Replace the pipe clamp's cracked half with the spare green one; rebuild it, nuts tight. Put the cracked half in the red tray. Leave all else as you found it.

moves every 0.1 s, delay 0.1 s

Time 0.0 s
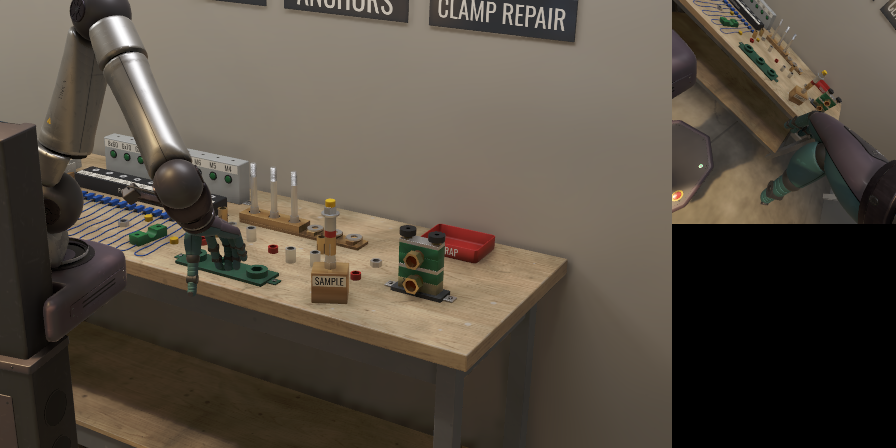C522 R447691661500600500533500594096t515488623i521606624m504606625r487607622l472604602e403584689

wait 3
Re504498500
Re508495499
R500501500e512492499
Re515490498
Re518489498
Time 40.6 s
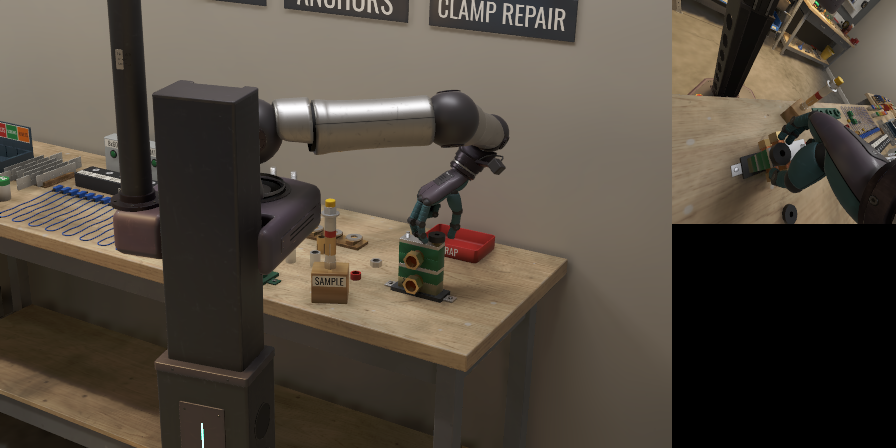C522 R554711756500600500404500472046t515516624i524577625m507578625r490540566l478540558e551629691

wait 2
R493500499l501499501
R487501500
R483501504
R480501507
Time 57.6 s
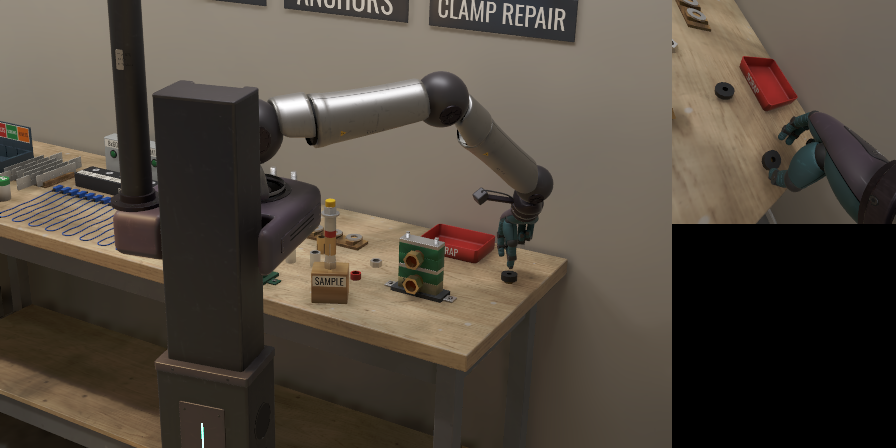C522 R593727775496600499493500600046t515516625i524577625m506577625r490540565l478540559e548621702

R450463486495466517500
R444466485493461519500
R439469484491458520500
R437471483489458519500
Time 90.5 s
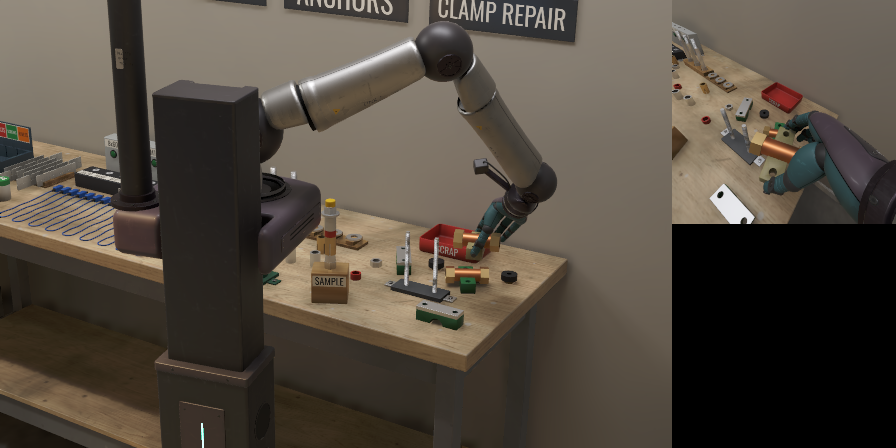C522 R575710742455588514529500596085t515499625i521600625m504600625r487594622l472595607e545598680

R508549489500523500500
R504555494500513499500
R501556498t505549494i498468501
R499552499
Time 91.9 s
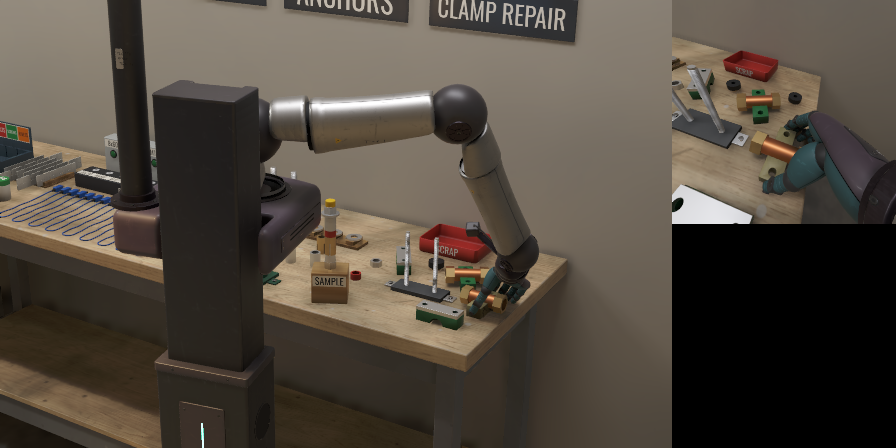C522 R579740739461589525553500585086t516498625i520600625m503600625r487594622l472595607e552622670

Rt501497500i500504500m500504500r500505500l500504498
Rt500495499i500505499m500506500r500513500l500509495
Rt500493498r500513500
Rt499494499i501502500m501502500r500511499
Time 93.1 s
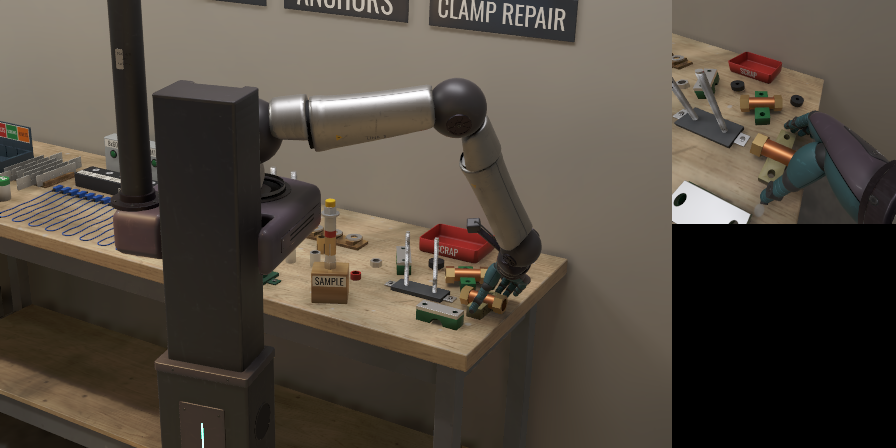C522 R578737739461589521546500589096t515488623i521605625m504606625r488607622l472604602e551619673

R497480503497443482500
R496482502500440481500
R496482501502440482500
R496486500505440483500
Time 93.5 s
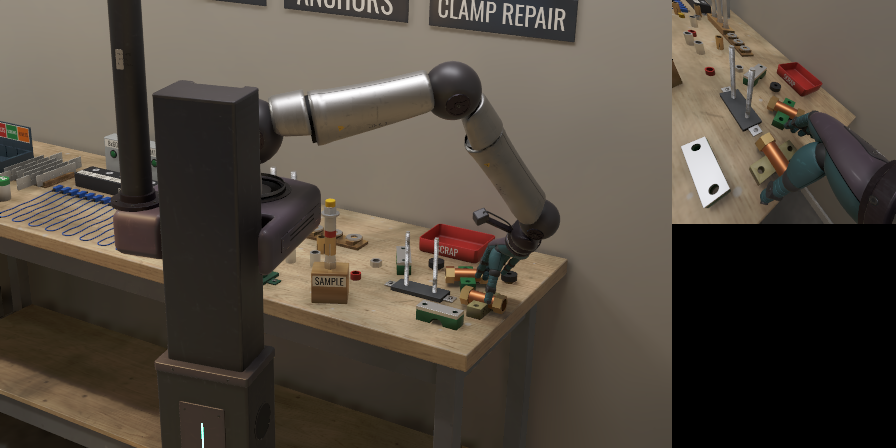C522 R578731740475597497483499599096t515488623i521605625m504606625r488607621l472604602e550615687

R496493500508441484500
R496501500510446487500
R497507499509455490500
R497509499507468493500
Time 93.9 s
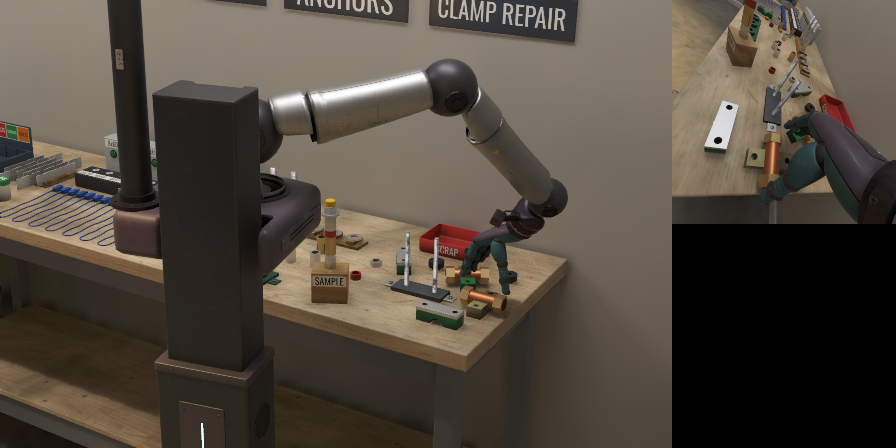C522 R578728740493600495433500574096t515488623i521605625m504606625r488607621l472604602e550616691

hold
hold
hold
R499500499500499500500
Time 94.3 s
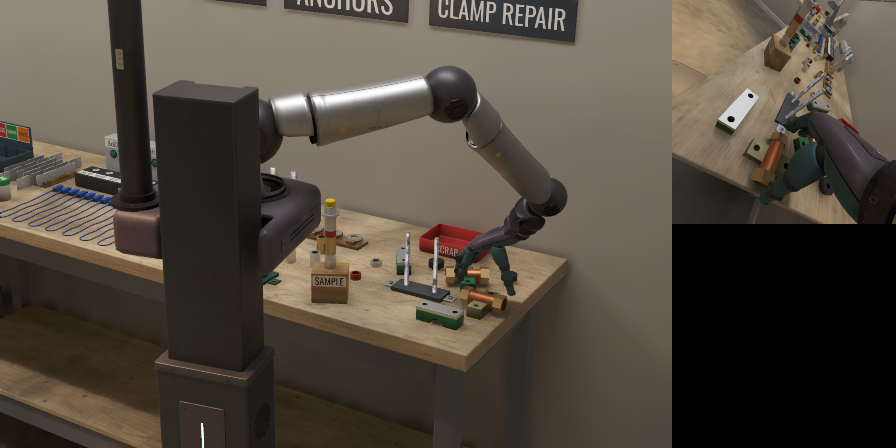C522 R578731740500600500415500553096t515488623i521605625m504606625r488607621l472604602e550619693

hold
hold
hold
R499506499500501500500
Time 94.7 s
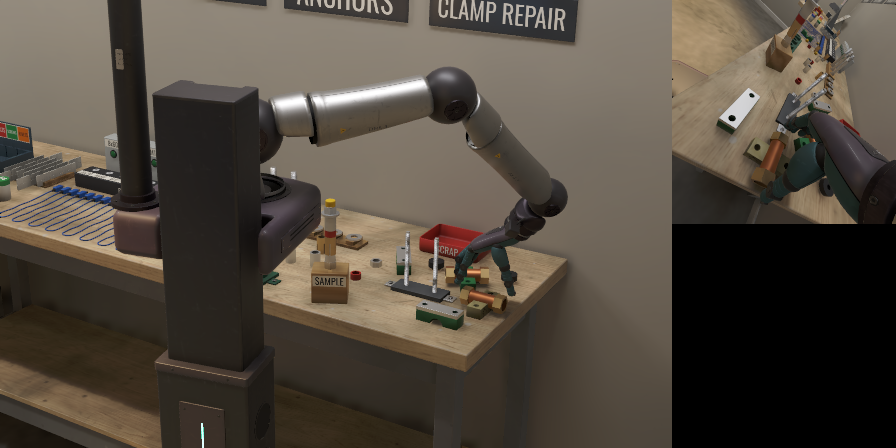C522 R578731740500600500415500552096t515488623i521605625m504606625r488607621l472604602e550620693

R499514499500502500500
R499519499
R499519499
R499513499
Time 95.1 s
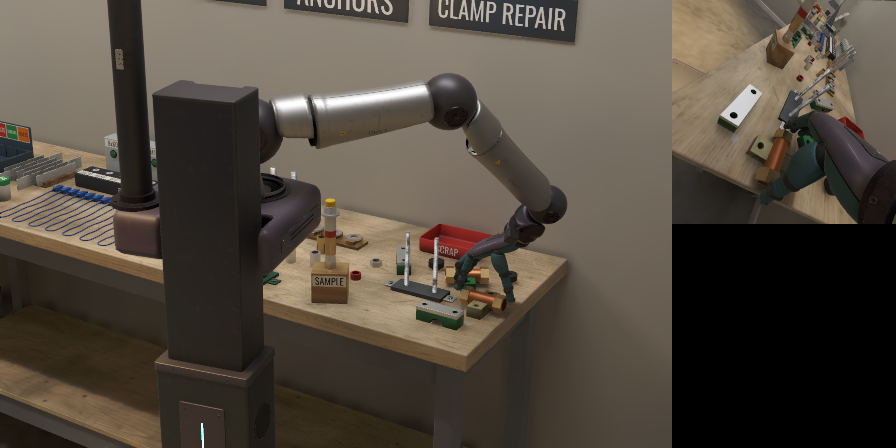C522 R578735740500600500416500554096t515488623i521605625m504606625r488607621l472604602e550622694

R499507500
hold
hold
hold
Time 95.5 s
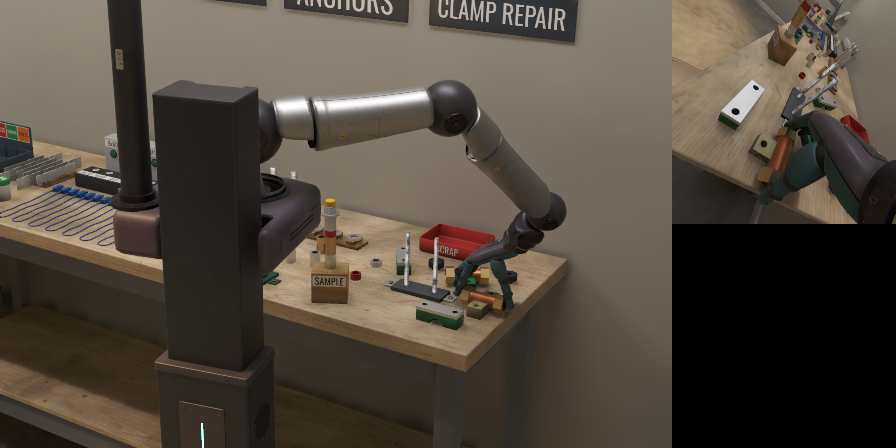C522 R578738740500600500416500554096t515488623i521605624m504606625r488607621l472604602e550626694

R499499499
Rt500509501i500499500m500494500r500494500l500496502
R499500499m500488500r500488500l501491505
Rt499503501m500488500r500489500
R499501499t500519503i500490503m500499501r500499500l500499501
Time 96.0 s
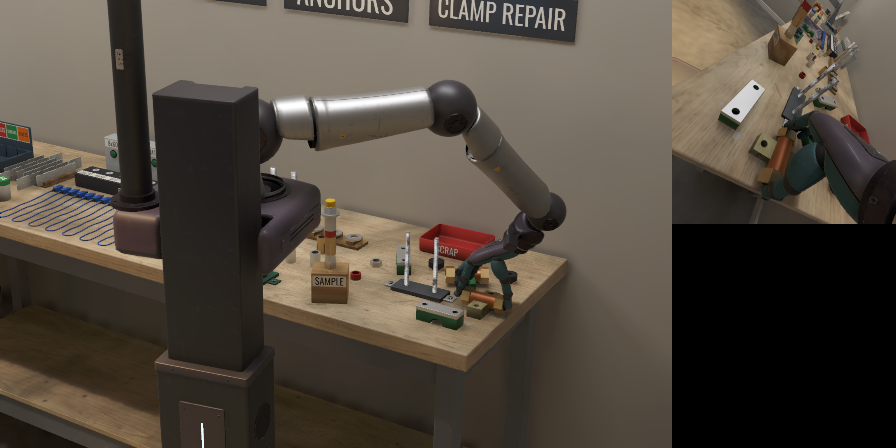C522 R578738740500600500416500554093t515493624i521604625m504598625r488598622l472599605e550626694

R499501499t501541502i499480504m500498501
R499502500t503558496i499472504m500492501
R498503500t503553495m500488500
R498502500i499468503m500483499r500499500l500499500
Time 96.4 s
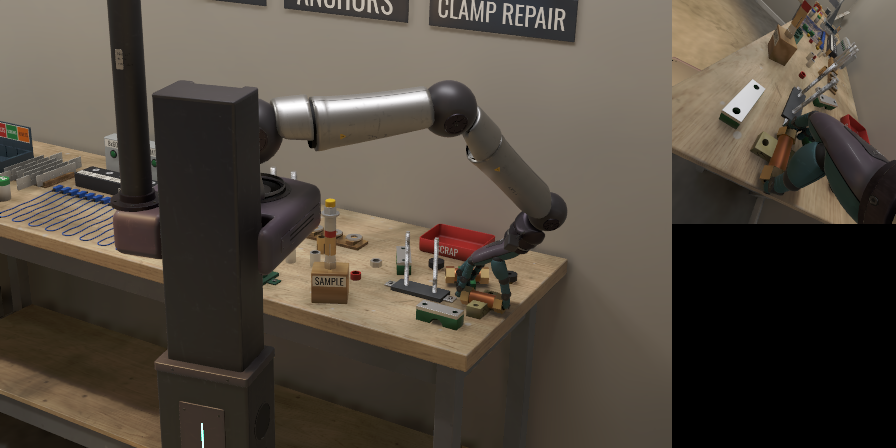C522 R578738739500600500416500554087t515500626i522603625m504601626r488599622l472598606e550626694

R498500500t503548494
R498498500
R498495500
R498492500
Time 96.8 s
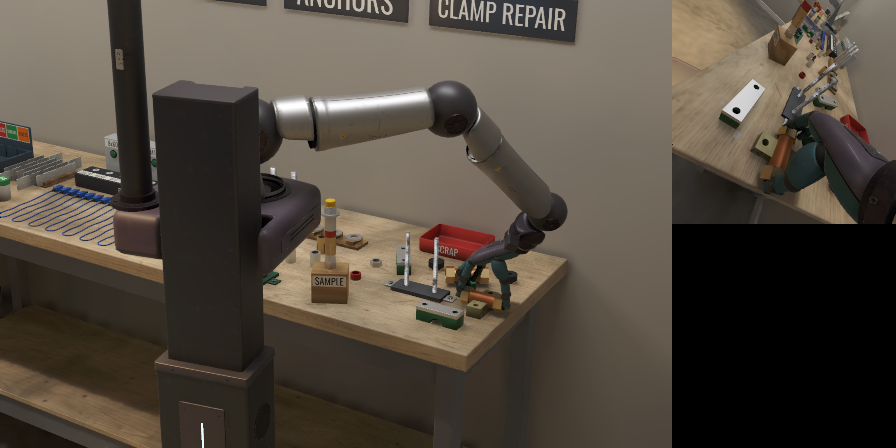C522 R578738740500600500416500554087t515499625i522602625m504601626r488598622l473594607e550626694

R498490500
hold
hold
R499497500
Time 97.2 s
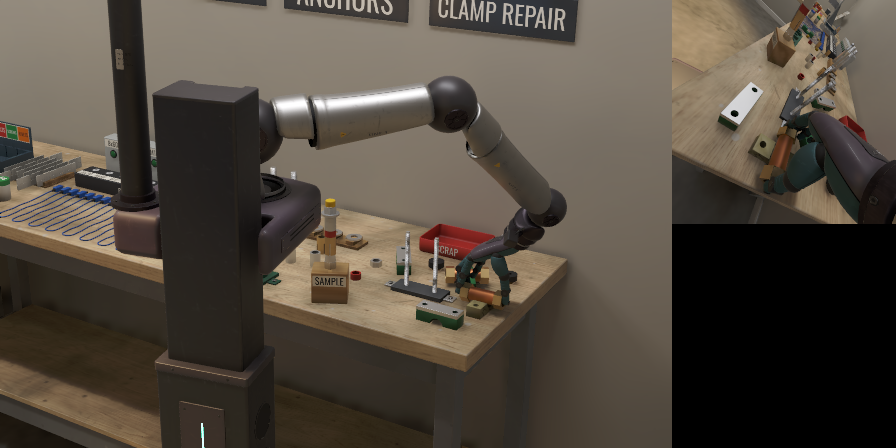C522 R578736740500600500416500554087t515499625i522602625m504601626r488598622l473594607e550624694

hold
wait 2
R499484499
R499469499e496473499
R499449499
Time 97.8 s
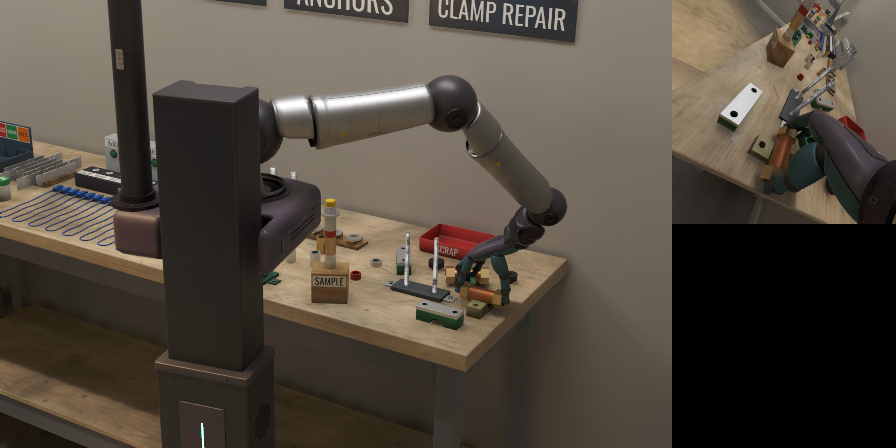C522 R578734740500600500416500554087t515499625i522602625m504601626r488598622l473594607e550620693

R498437499
R498431500
R497433500
R493442502500501500500t504549494i498470503
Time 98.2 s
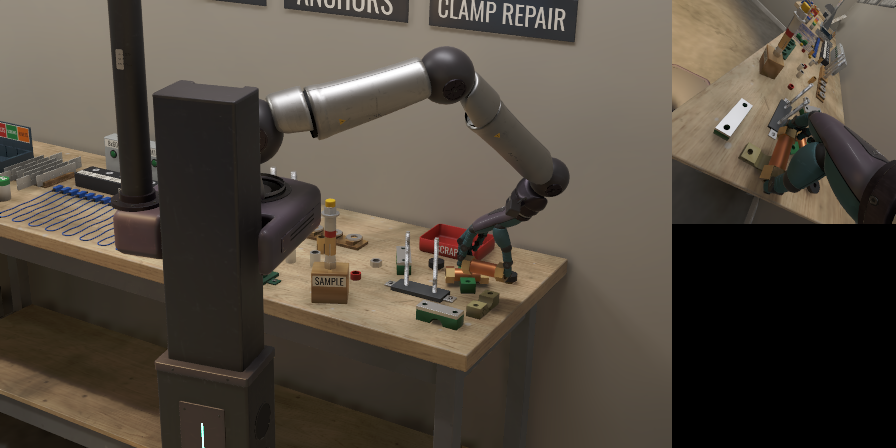C522 R578718740500600500416500554087t515499625i522602625m504601626r488598622l473594607e548608692

R487453505
R475465511
R464475517
R451484523
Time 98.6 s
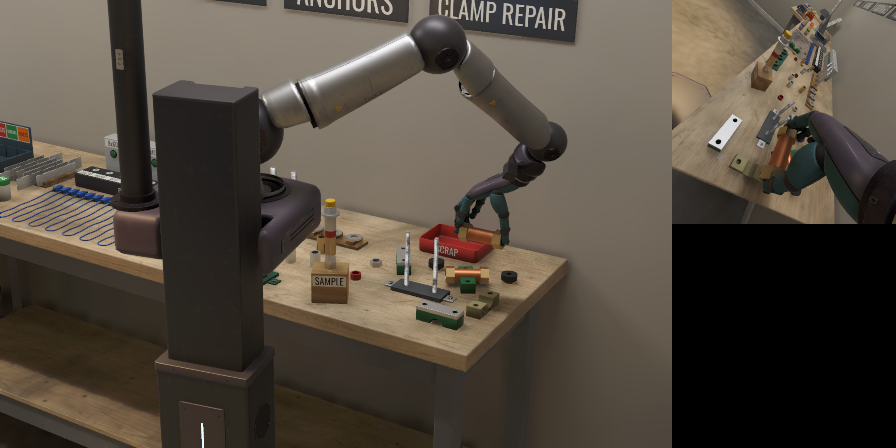C522 R574701742500600500416500554087t516499625i521602625m504601626r488598622l473594607e542593691

R442492527501501500500
R436498530
R432502532
R431505532500502500500t502548494i499469503m501482500e485483518
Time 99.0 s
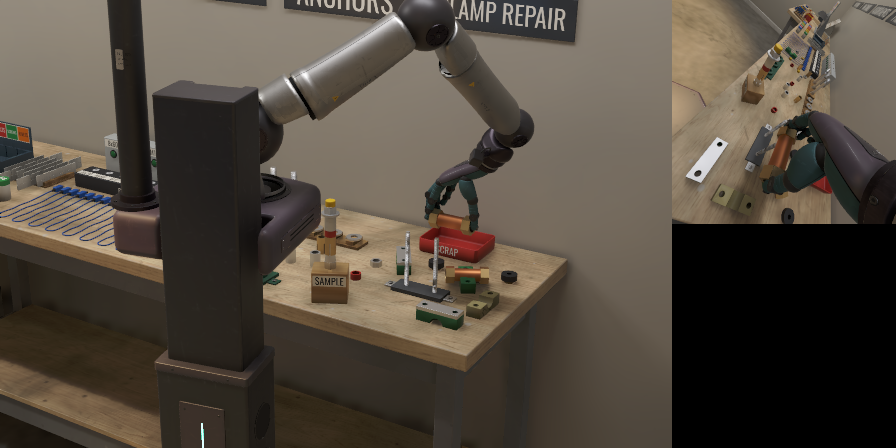C522 R559698749500600500416500555087t516499625i521602625m504601626r487598622l473594607e538587692

R430506533e485487521
R431507532500502500500e486489522
R431507532e488493522
R431507532501502500500e488495523
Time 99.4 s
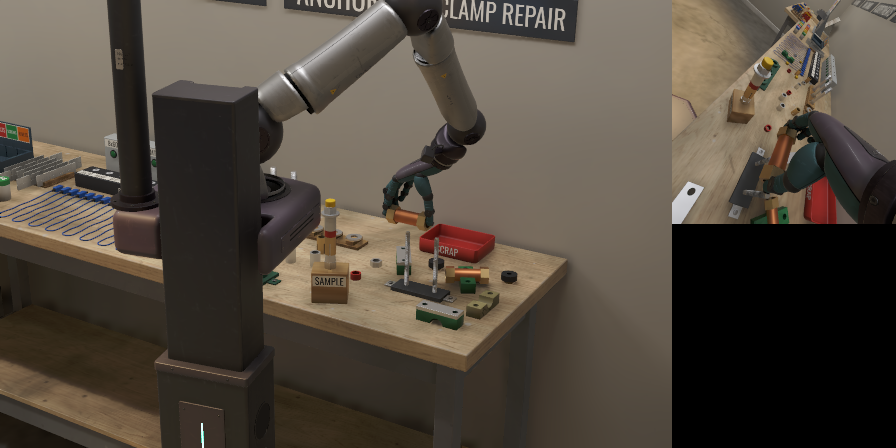C522 R537701760500600500417500556087t516499625i521602625m504600626r488598622l473595607e533582698

R431507532
R431507532501502500500
R431506532501502500500
R431506532
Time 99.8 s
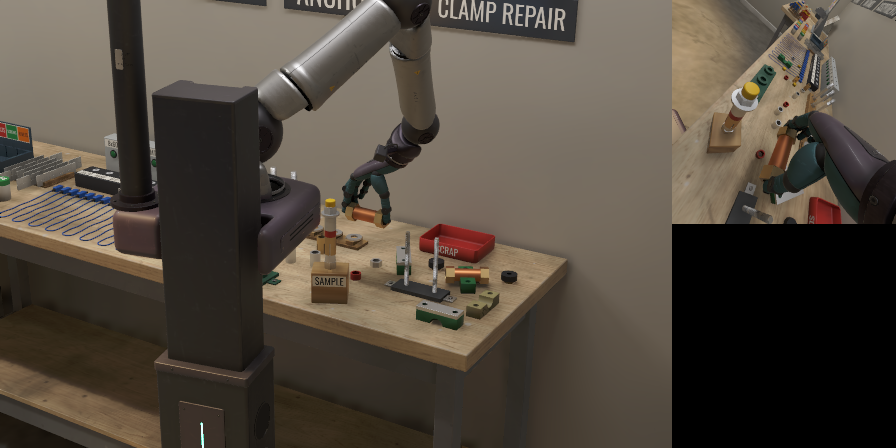C522 R516703771501600500418500558087t516499625i521602625m504600626r488598622l473595607e530581706

R431507532501502500500
R431507532501502500500
R431507532501503500500
R431507532
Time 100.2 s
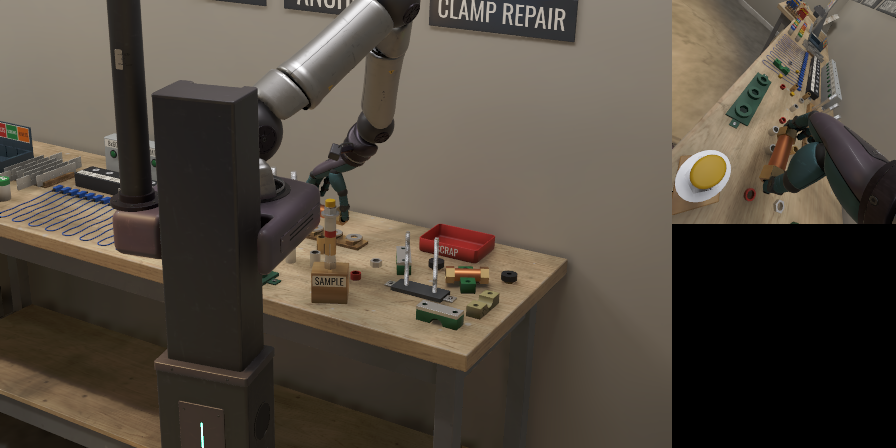C522 R492706782501600501420500560087t516499625i521602625m504600626r488598622l473595607e524583719

R431507532501502500500e472510542
R431507532501502500500
R432506532501502500500
R432507532501502500500
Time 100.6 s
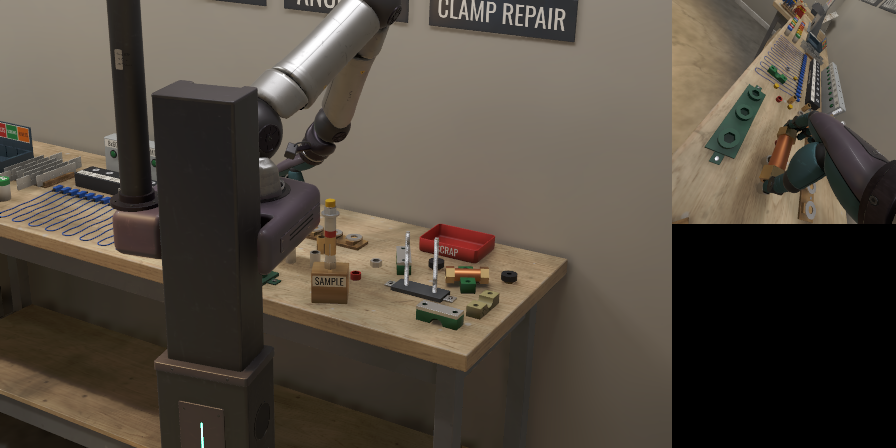C522 R473709792501600501421500562087t516499625i521602625m504600626r488598622l473595607e517586729

R432507532501502500500t501548494m501482500
R432507532501502500500
R432507532501502500500
R432506532501502500500
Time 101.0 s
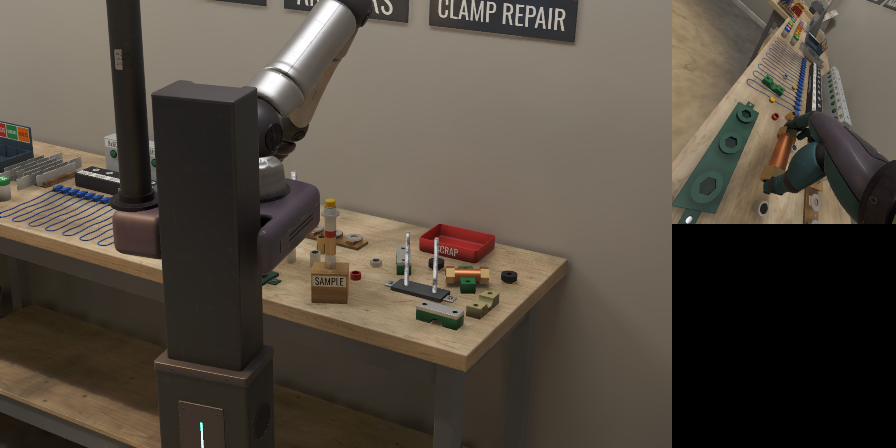C522 R448712804501600501423500564087t515499625i521602625m504601626r488598622l473595607e500590745

R431506532501502500500
R432506532501502500500
R432506532501502501500
R432507532e423515518
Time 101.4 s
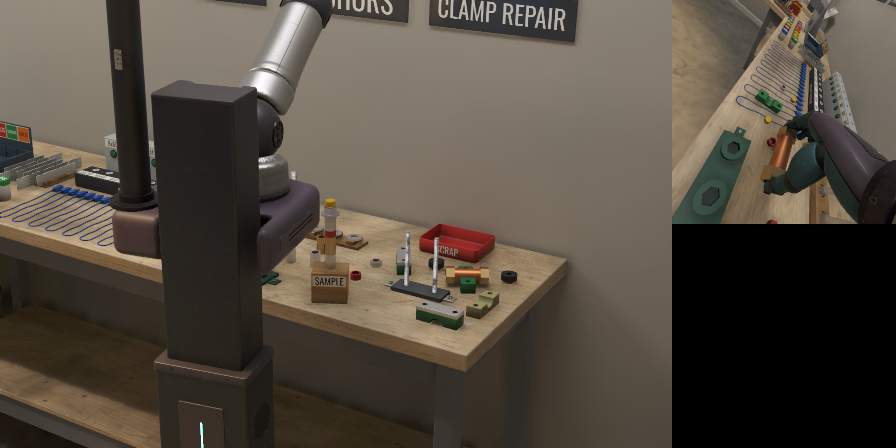C522 R427714814501600502424500565087t515499625i521602625m504601626r488598622l473596607e479594754

R432508531501502500500e420518513
R433510531e419523509
R436514530e424531505
R445519526501501500500
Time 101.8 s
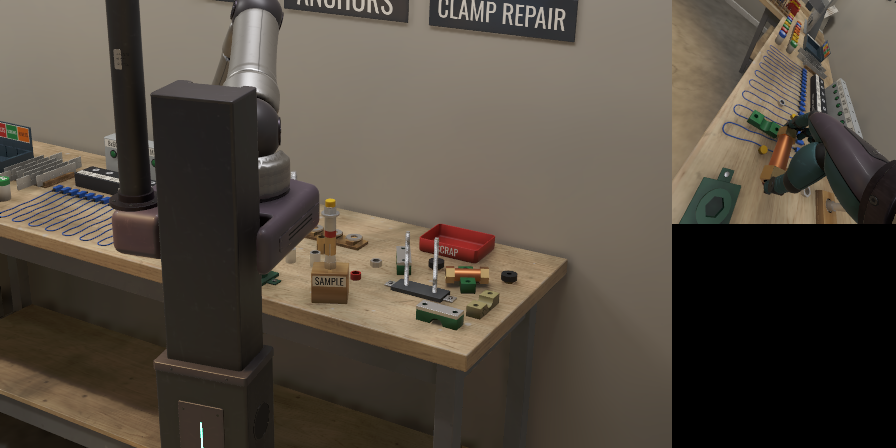C522 R408717823501600502426500567087t515499625i521602625m504601626r488598622l473596607e460598757

R454524521
R468527514
R480527508
R490520504
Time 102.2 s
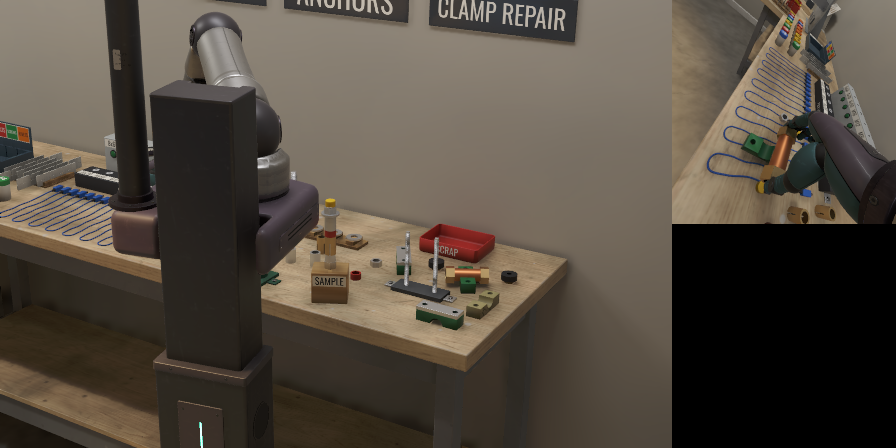C522 R392725831501600502426500567087t515499625i521602625m504601626r488598622l472596607e442610758

hold
hold
hold
hold
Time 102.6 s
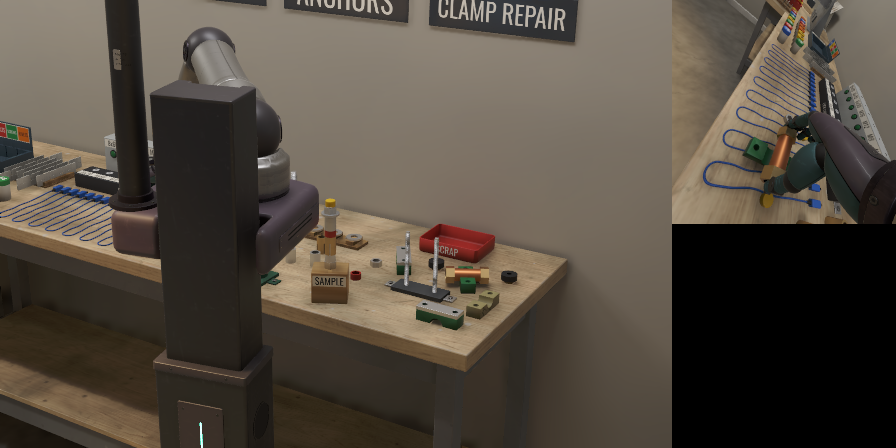C522 R389730832501600502426500567087t515499625i521602625m504601626r488598622l472596607e440616759

Rt503547494i498469503
hold
R502498498
R503498498
hold
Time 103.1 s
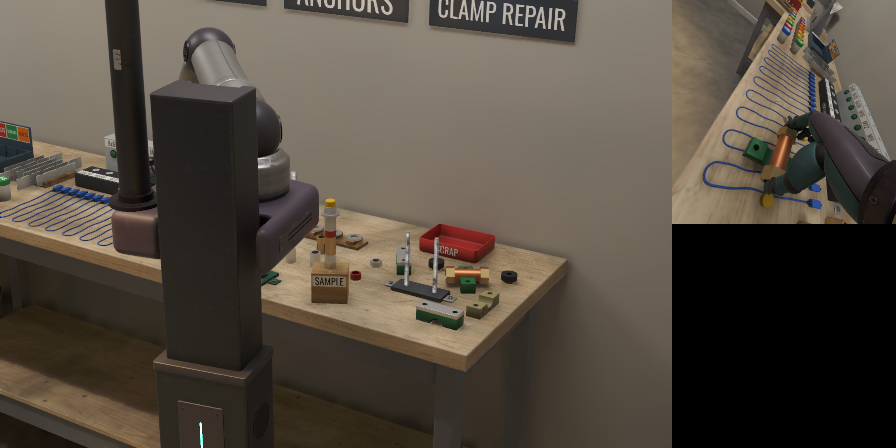C522 R389730832501600502426499567086t515499625i521602625m504600626r488598622l472596607e440616759

hold
hold
hold
R499504500500497500500
R497510500500495500500
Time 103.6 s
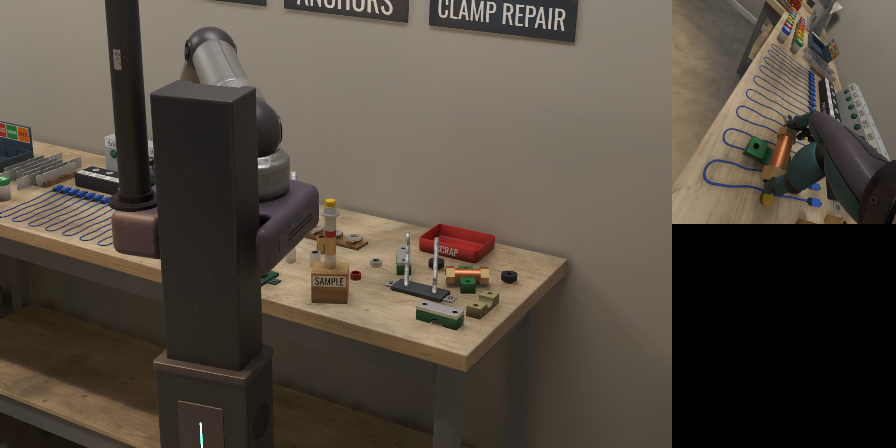C522 R390730832501600502426499567086t515499625i521602625m504600626r488598622l472596607e440616759

R497516500500495500500
R498517500
R500515499
R501512499501499500500
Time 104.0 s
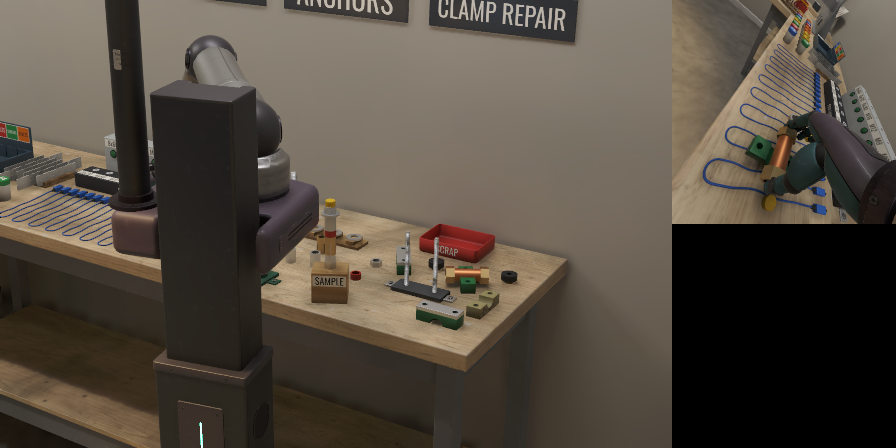C522 R389735833501600502423500564086t515499625i521602625m504600626r488598622l472596607e440622760

R501508499
hold
hold
hold
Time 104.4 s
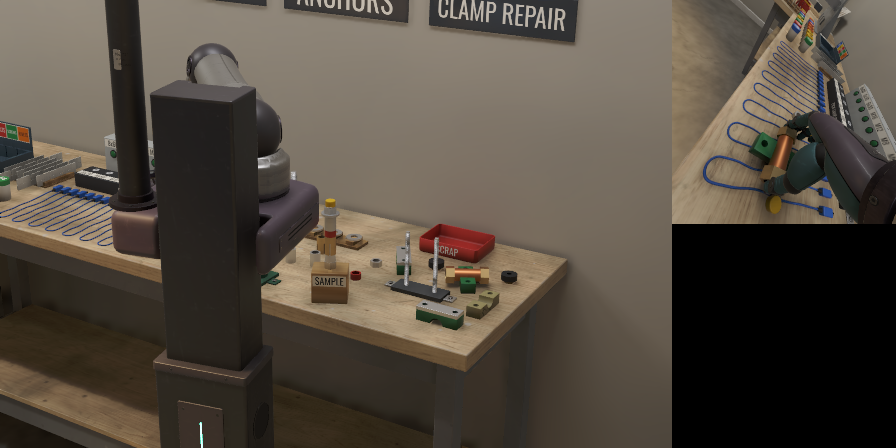C522 R389738833501600503422499563086t515499625i521602625m504600626r488598622l472596607e441624760

hold
R501499498t502524501i499484503m501491501
Rt501500500i500499500m500499500l500501500
Rt500498500i500502500m500502500r500502500l500502499
Rt499497500i500503499m500504500r500505500l500503498
Rt499494499i500503499m500504500r500507500l500508496
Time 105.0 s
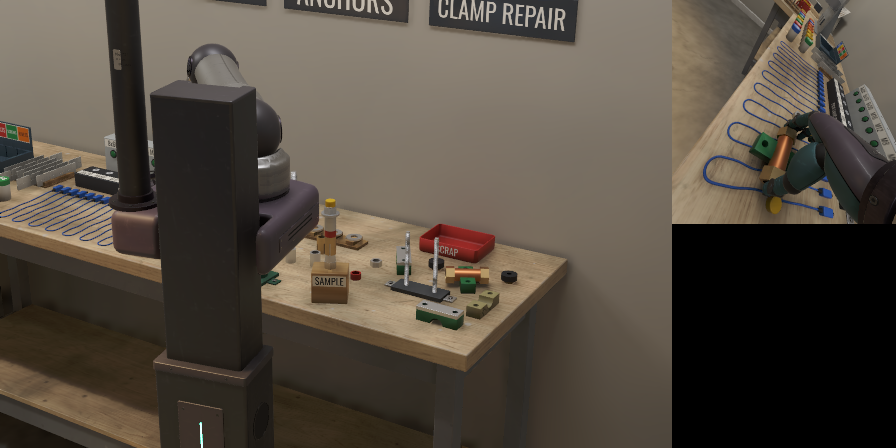C522 R389738833501600503422499563092t515495625i521604624m504602626r487599622l472597606e441624760

Rt500492498m500503499r500507500
Rr500504500
Rt500497499
Rm500501500
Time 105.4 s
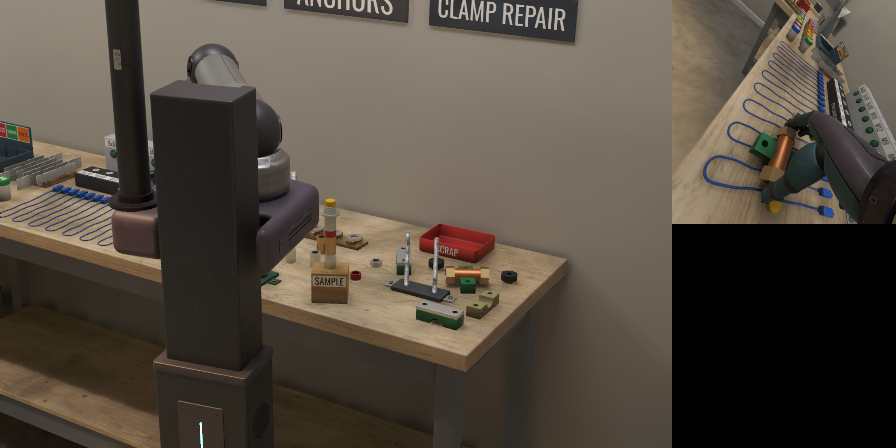C522 R389738833501600503422499563096t515488623i521606624m504605625r487607622l472604602e441624760

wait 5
R500494499499502501500
R501485499499504501500
R501479499497515504500
R502479500493532508500
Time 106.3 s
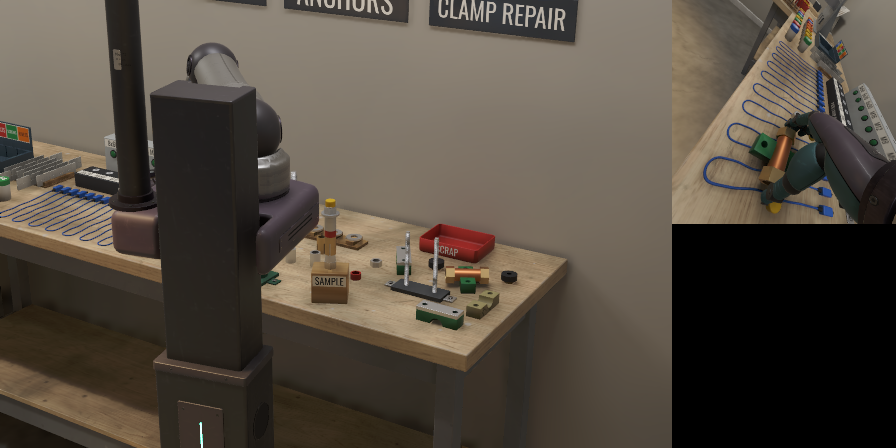C522 R389737833501600502423499564096t515488623i521606624m504606625r487607622l472605602e441623760

R503483499491547513500
R503487500491556516500i500499500
R504489499493559518500
R505490498496561519500e464486482
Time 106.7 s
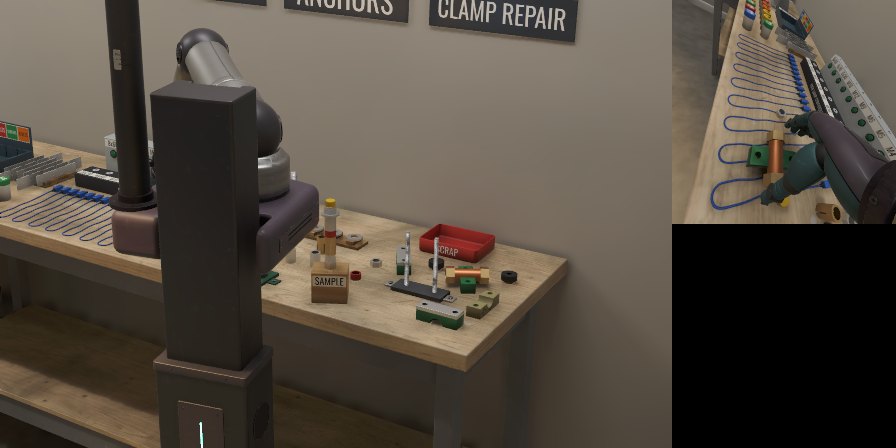C522 R389731833489599496456499590096t515488623i521606624m504606625r487607622l472605602e435615757

R506491497500561520500e473489485
R507493496503561519500
R506497494505556517500
R504502493505548514500
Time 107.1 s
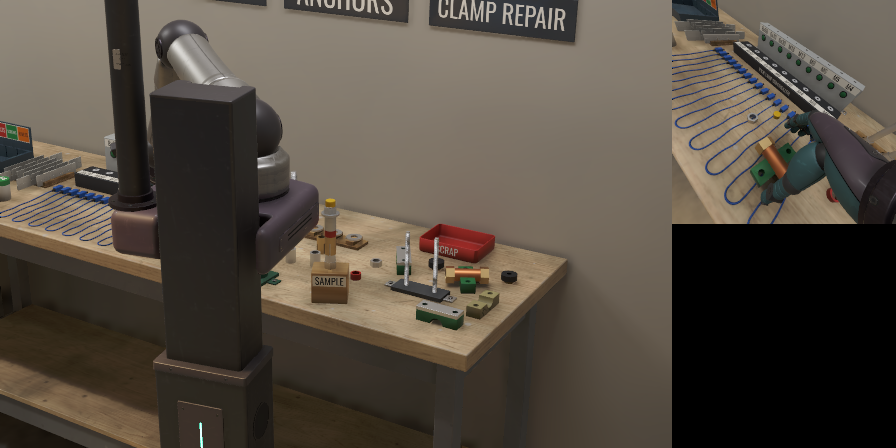C522 R389728833466593511529499596096t515488623i521605624m504606625r487607622l472605602e425611752

R502505493505535510500
hold
hold
hold
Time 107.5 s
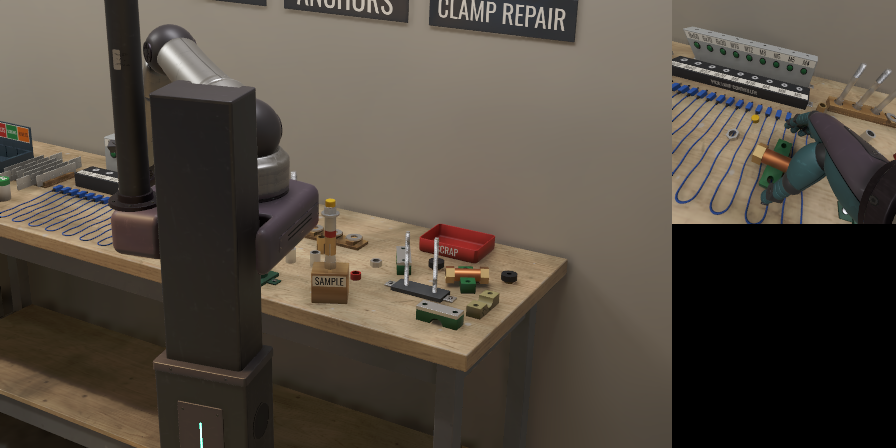C522 R389729833464589528561500579096t515488623i521605624m504606625r487607622l472605602e422613750

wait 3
R501499499
hold
hold
R501510499
R501521500500501500500
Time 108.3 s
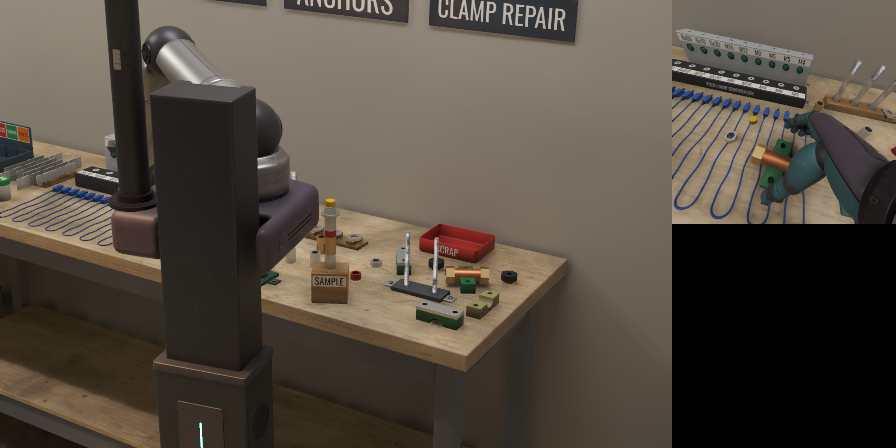C522 R390729833464588529563500578096t515488623i521605624m504606625r487607622l472605602e422614750

R501529500
R501529500
R501521499
hold
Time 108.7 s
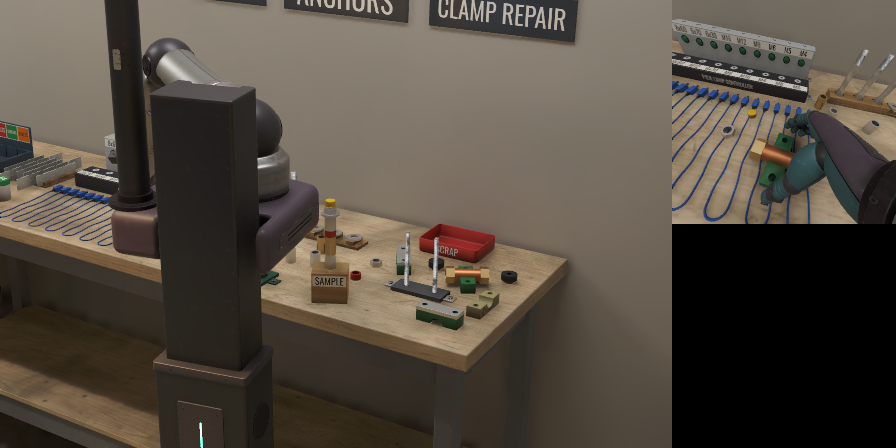C522 R390738833464589529563500577096t515488623i521605624m504606625r487607622l472605602e421622752

hold
hold
hold
hold
hold
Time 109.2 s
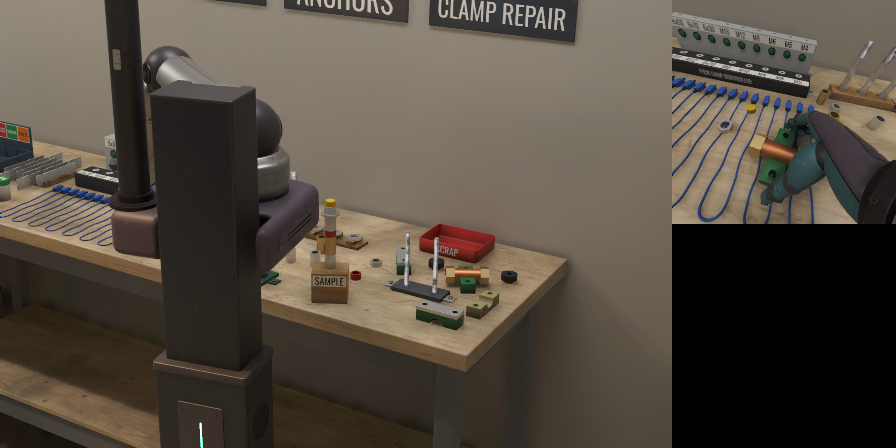C522 R390740833464589530563500577096t515488623i521605624m504606625r487607622l472605602e421624752

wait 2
Rt500502501i500499501m500499500r500499500l500499501
R501500499t500511502i500490502m500488500r500488500l500491505
Rt500510501i500490501
R501501499i500494500m500495500r500495500l500493503
Rt501510502i500497501r500498500l500498501
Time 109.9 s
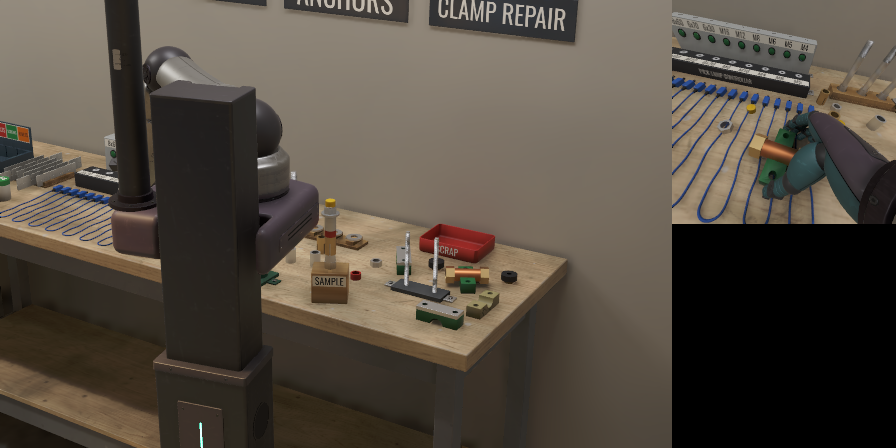C522 R390740833464589530563500577089t514494624i521598625m504598625r488597622l472596606e421624752

R500501498t502530503i500487503m500494501
Rt503549498i500475503m500486500
Rt502553494i499470501m500483499
R501499499i499468501m500482499r500498500
R501496499
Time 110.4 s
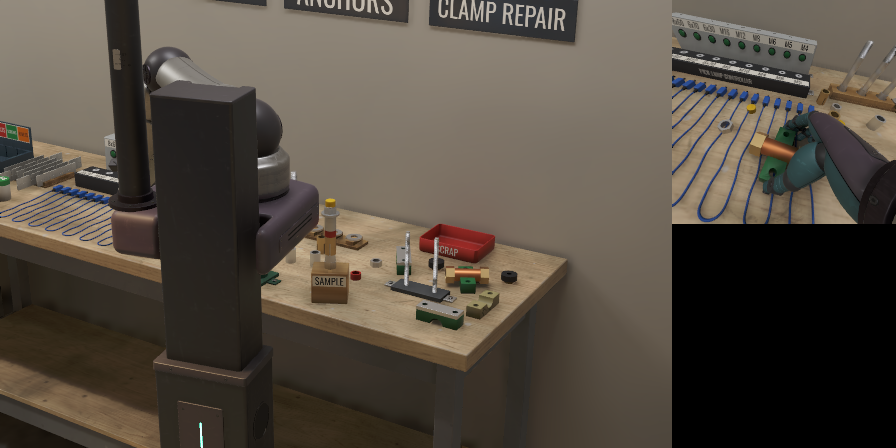C522 R390740833464589530563500577085t516499625i521600625m504600625r488596622l472595607e421624752

R501493498
R501491498t501549494
R500489499
hold
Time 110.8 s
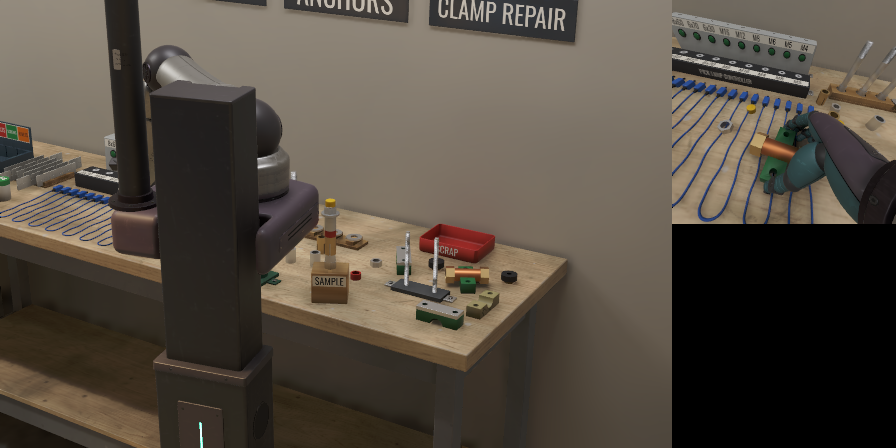C522 R390739833464589530563500577085t514499625i521600625m504600625r488595622l472595607e421622752

R501494499
hold
hold
hold
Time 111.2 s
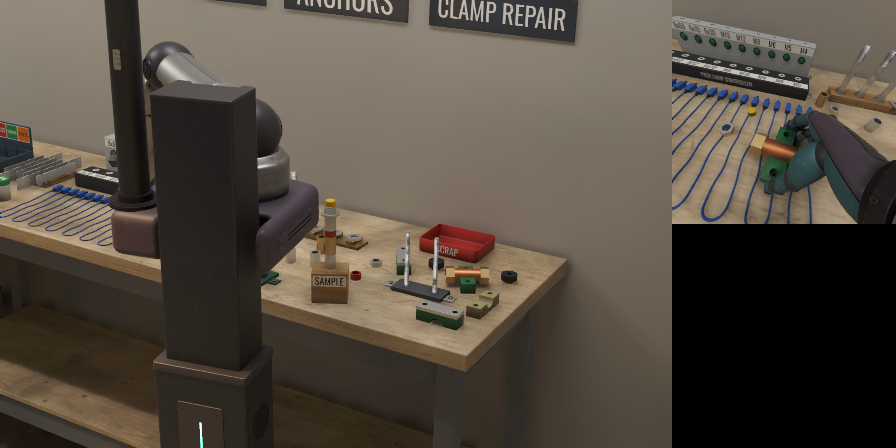C522 R390737833464589530563500577085t514499625i521600625m504600625r488594622l472595607e421621752

R503487497500499501500
R507476496500498501500e501477497
R516467492500496500500
R527466487500494500500
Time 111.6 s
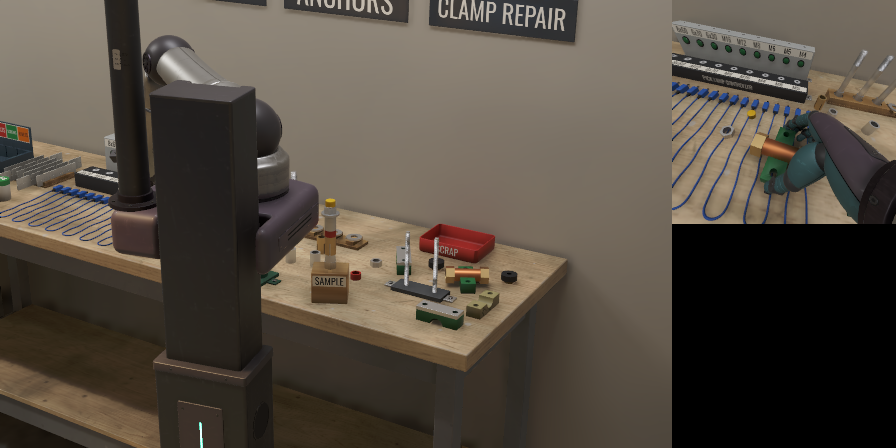C522 R391732832463588529562500579085t514499625i521600625m504600625r488594622l472595607e421615751

R541468482500491500500
R554472476500489500500
R563477472500486500500t504549494m501481500
R566482469500484500500
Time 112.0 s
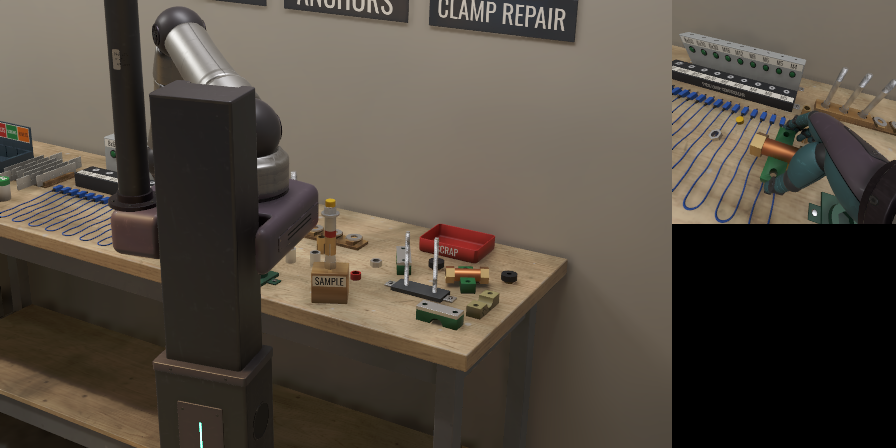C522 R403724827461588526555500584085t514499625i521600625m504600625r488594622l472595607e427604751

R566484468500481501500
R565485468500479501500
R566485468500478501500
R566486468500477501500
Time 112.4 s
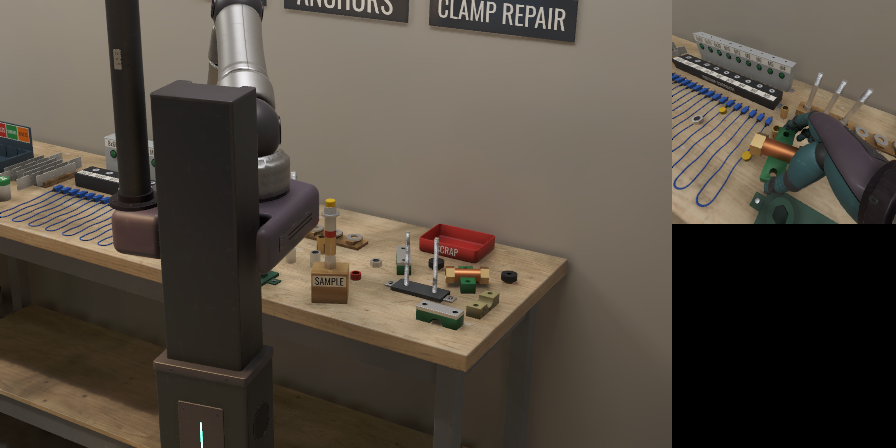C522 R427719816456589516535500594085t514499625i521600625m504600625r488594622l472595607e462593755

R567486469500476501500
R567487469500475501500
R566487471501475501500
R563488472501475501500
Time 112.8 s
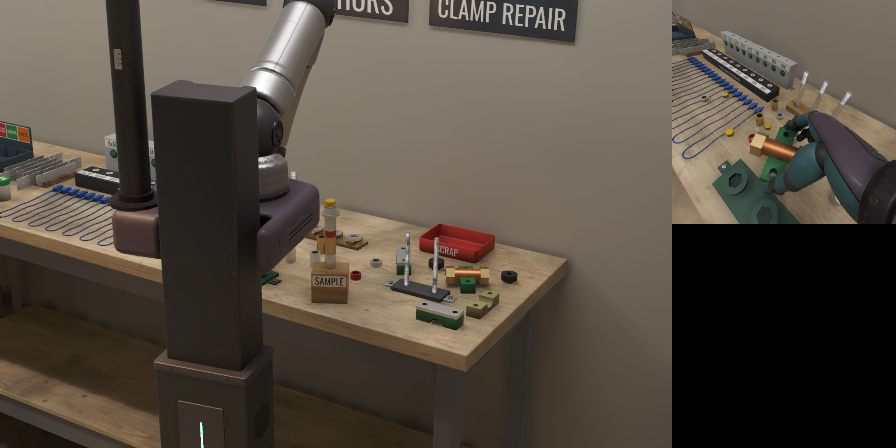C522 R447716806453588504510501600085t514499625i521600625m504600625r488594622l472595607e499593747

R560489474501477500500
R558489477501479499500
R558488480502481499500e599590402
R562487480502480499500e575594402
